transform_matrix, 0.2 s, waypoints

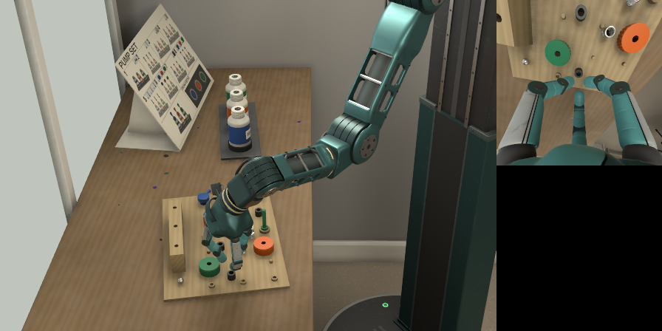R 569 28 72, -2 -7 -100, -73 68 -3, 20, tips 0 -18 153, 15 9 152, -16 9 153. Base. Camera 1084 1072 1094, -40 -73 -56, -86 51 -5
matrix: -0.679 -0.734 -0.021 0.569 -0.731 0.678 -0.074 0.028 0.068 -0.035 -0.997 0.072; gripper: 0.020; thumb: 0.000 -0.018 0.153; index: 0.015 0.009 0.152; middle: -0.016 0.009 0.153
base: 0.000 0.000 0.000

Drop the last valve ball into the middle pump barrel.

matrix: -0.706 -0.709 -0.014 0.614 -0.708 0.705 -0.037 0.003 0.036 -0.016 -0.999 0.126; gripper: 0.019; thumb: 0.000 -0.019 0.152; index: 0.015 0.008 0.152
base: 0.001 0.000 0.001
